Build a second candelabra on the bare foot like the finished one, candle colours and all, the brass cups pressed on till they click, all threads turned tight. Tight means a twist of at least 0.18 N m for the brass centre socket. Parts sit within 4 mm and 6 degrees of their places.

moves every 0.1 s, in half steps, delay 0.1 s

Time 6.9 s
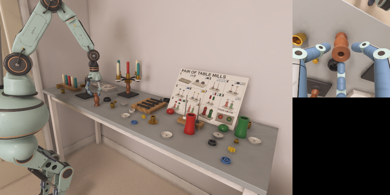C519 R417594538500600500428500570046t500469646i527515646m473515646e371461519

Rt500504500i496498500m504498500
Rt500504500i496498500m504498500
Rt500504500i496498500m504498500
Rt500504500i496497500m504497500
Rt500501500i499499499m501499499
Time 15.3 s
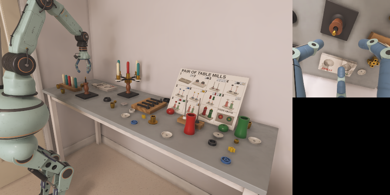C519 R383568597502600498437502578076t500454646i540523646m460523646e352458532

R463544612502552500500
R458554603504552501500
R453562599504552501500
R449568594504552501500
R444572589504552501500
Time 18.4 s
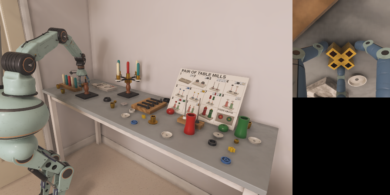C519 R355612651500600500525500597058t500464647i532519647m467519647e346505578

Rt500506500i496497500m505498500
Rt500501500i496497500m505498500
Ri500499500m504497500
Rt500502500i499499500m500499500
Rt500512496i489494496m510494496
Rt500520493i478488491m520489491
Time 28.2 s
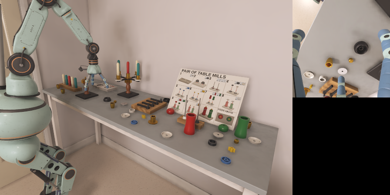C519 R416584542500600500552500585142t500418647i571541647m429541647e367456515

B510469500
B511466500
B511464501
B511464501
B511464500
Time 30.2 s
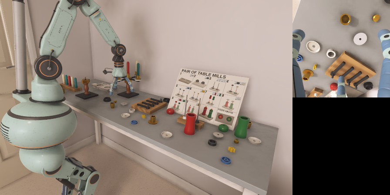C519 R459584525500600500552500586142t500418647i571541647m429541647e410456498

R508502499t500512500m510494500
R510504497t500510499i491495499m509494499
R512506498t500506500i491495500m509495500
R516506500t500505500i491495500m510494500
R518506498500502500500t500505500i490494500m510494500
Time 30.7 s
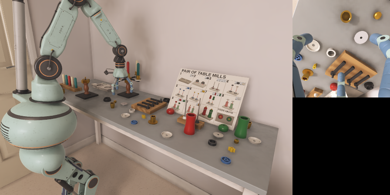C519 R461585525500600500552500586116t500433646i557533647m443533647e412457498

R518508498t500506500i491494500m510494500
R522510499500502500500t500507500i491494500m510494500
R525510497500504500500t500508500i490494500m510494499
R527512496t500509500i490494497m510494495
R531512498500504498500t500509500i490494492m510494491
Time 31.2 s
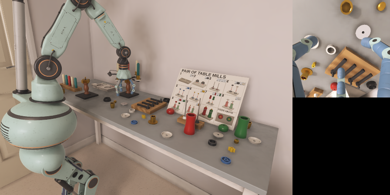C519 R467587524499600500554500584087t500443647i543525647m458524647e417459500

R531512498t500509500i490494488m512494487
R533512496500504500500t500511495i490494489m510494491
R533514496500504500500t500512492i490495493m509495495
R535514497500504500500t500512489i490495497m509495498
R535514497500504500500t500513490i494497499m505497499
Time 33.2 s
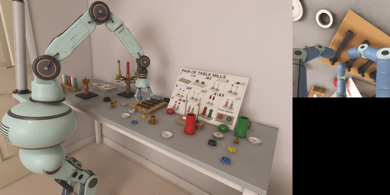C519 R496599522500600500563500578028t500478633i519511633m481511633e439475503

hold
hold
hold
R502516502
R502534502
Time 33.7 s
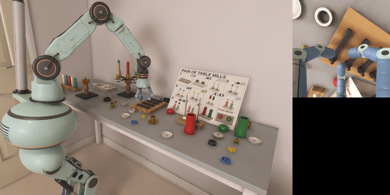C519 R497600522500600500562500578028t500478633i519511633m481511633e439476503

R502546502
R502546502
R500538502
R500524500
R500510500
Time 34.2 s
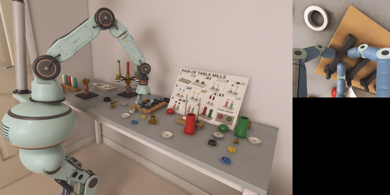C519 R498611522500600500562500578028t500478633i519511633m481511633e444482505

hold
hold
Rt500505500i496497500m504497500
hold
Ri496498500m504497500
Rt500501500i496498500m504498500
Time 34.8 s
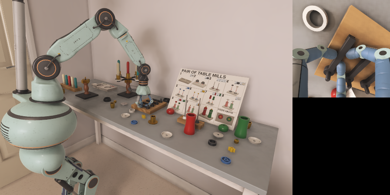C519 R498611522500600500562500578020t500483633i516509632m484509633e445482505

Rt500498500i500501500m504498500
Ri501500500m505497500
Rt500499500
Rt500503499i496497498m502498498
R500502500500498500500t500508496i490494494m506496494
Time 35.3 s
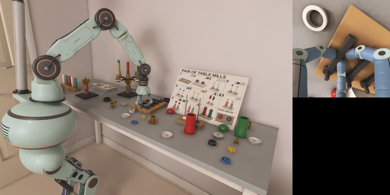C519 R498611522500600500562500578017t500481633i515509632m489507633e445482505

Rt500512493i486492490m511493490
R500496500m511492490
R500488500t500512493i492492494m509491493
R500480500i495491495m507491494
R500478500m506490494
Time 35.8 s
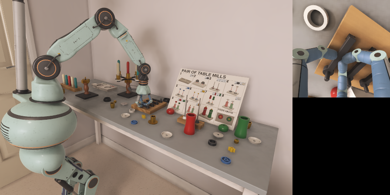C519 R498610522500600500562500579008t500483632i507507629m494507630e444482505

R496472501t500513492
R487464504
R466456514500496500500
R440448526500486500500t500512492i496490494m505489493
R416444537500466500500
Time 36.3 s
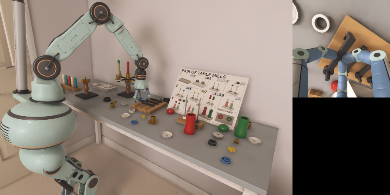C519 R492600524500600500560500580008t500483632i507507630m494507630e439476504

R399444545498438500500
R391448548498420502500
R388450550500412502500
R388454550500410502500t500513491i497489495m504488494
R386454549500408502500
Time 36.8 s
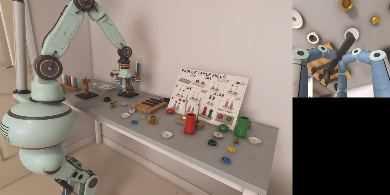C519 R465586537501600500500500600008t500483632i507507630m494507630e418461504

R386456549500408502500
R386454551500408502500t500512493i492492492m509492491
R388456552500408502500
R390456554500408502500
R389460558500408502500
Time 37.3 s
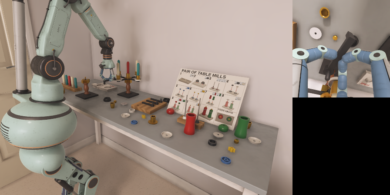C519 R435574550501600500424501566008t500483633i507507630m494507631e399453499

R391464562500410502500
R390470568500408502500
R391480574500408502500
R393488579500408502500
R394492581500408502500
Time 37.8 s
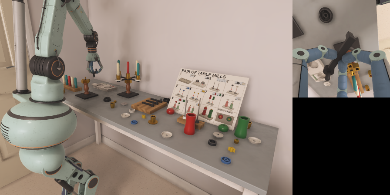C519 R406567567501600500401501487008t500483633i506507630m494507631e391451499

R394496583500410502500
R396502581500416502500
R401514576500434502500
R414532567502460502500
R437542550502480502500
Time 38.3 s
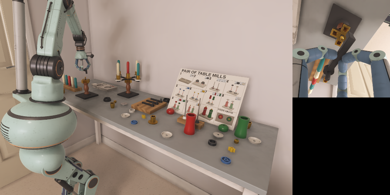C519 R379568588501600499434500425008t500483633i506507630m494507631e386457515

R464544529
R486534512
R496516503
hold
hold
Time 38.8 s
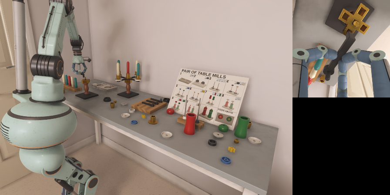C519 R372576593500600500438500422008t500483633i506507630m494507631e382462525

hold
R502500502500500502500
R502502502499498504500
R500506500497498504500
R498510500497500504500
R500512500
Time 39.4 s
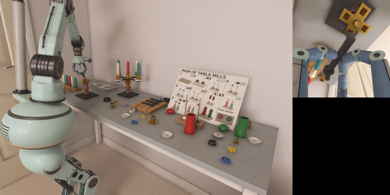C519 R372576594498600499439498421008t500483633i506507630m494507630e383463525

R500512498
R500512498
R500512500
R502512500502500502500
R502512498503500504500
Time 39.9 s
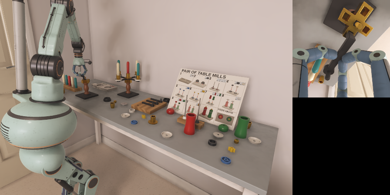C519 R372580594497600498438497421008t500483633i506507630m494507630e383464527

R502512498505500505500
R502512498505500505500
hold
R500502498
hold
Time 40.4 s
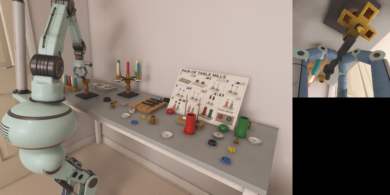C519 R372583593494600502439498421008t500483633i506507630m494507630e384464527

R500500500
Rt500509495i494493494m506493494
Rt500503498i498498498m502497498
Rt500499500i501501500m499501500
Rt500497500i503502500m497502500
Rt500495500i505502500m496503500
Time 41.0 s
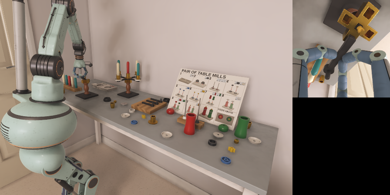C519 R372583593494600502439498421010t500482633i507508630m493508631e384464527

Rt500492499i510504501m489504501
Rt500496500i510503502
Rt500499500m492502501
Ri504501501m495501501
Rt500501500i502500501
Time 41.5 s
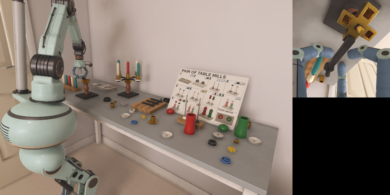C519 R372583593494600502439498421028t500476633i518511632m483511632e384464527

hold
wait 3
R500498500
R500482500
R500464498
R507448495
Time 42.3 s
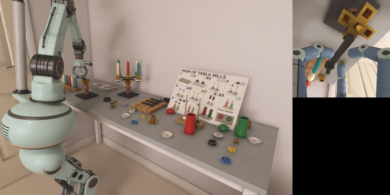C519 R372580593494600502439498421030t500477633i519511632m480512632e384463526

R518438488500502500500
R544438472498514500500
R571442451498530500500
R589458435500554500500
R600474429498574500500
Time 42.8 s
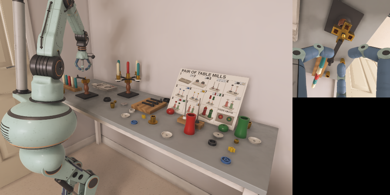C519 R384565585494600503427498432030t500477633i519511632m480512632e387456514

R607490427498582498500
R608498430498584498500
R610504430496586497500
R610510432496584497500
R611518436496584497500
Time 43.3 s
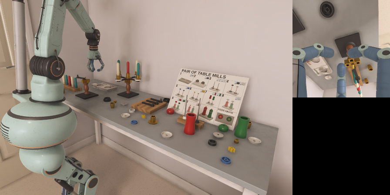C519 R412563566497600505400497502030t500477633i519511632m480512632e391451497

R613524440496586497500
R614532445496586499500
R618538449496588499500
R617542453496586497500
R615544457498584498500
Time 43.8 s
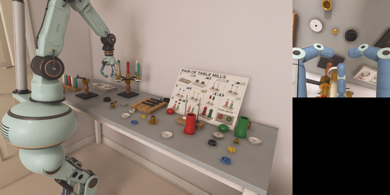C519 R442571551500600503432498573030t500477633i519511632m480512632e398452498

R616548459498586500500
R618550463498586500500
R619554467498586500500
R617556469498586500500
R615556471498586500500
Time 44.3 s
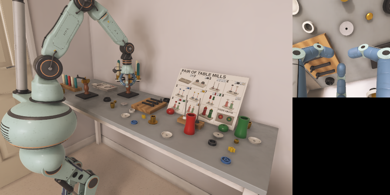C519 R473584540500600501505499600030t500477633i519511632m480512632e417461505

R613556471500582500500
R609554472500566498500
R598550475500546498500
R573540481500526498500
R548530488
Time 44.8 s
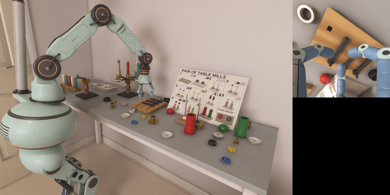C519 R501597533499600500560500580030t500477633i519511632m480512632e439478507

R525516495500502498500
hold
hold
hold
hold
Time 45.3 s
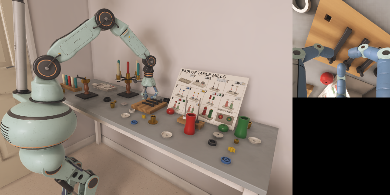C519 R506600532500600500561500579030t500477633i519511632m480512632e444482507

R500516502t500501500
R498532502t500503498i497498498m503498498
R498544502500502500500t500501500i499500500m500499500
R498546500t500503499i496498498m504498498
R500538500t500505498i493496497m507496497
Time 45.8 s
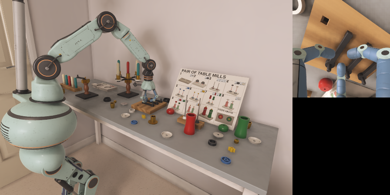C519 R505607532500600500562500578027t500478632i518511632m481511632e446485508

R500524500t500507497i491495495m509495495
R500512500t500498501i503502502m498501502
Rt500495503i507503504m494503504
Rt500495503i509504505m492504505
Ri505502502m496502502
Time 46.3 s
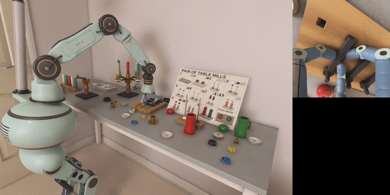C519 R505611532500600500562500578023t500480631i516510631m483510632e448489509

Rt500504501i498498501m503498501
Rt500506501
Ri496498500
Rt500499500i496498500m504497500
Ri499500500m505497500
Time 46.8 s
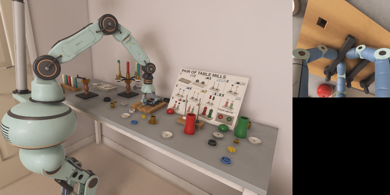C519 R505611532500600500562500578019t500483633i515509633m485509633e448488509

Ri501500500
Rm504497500
Rt500503499i496498498m502498498
Rt500507496i490494494m507495494
Rt500511494i486492490m512493490
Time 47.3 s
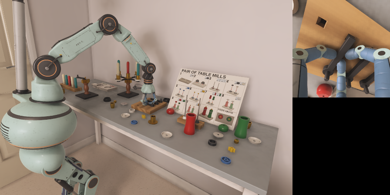C519 R506611532500600500562500578015t500482632i513508632m489507632e448489509

R500500500t500511494m512492490
R500492500t500512494i492492494m509491492
R500482500i494492495m507491493
R500476500t500512493m506490493
R498474500i494491494
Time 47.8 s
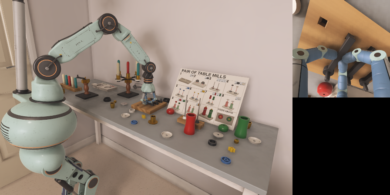C519 R505609532500600500562500578008t500483632i507507630m494507630e447488509

R488466502
R471454506
R438444514i495490494m506489493
R407442520
R388446523
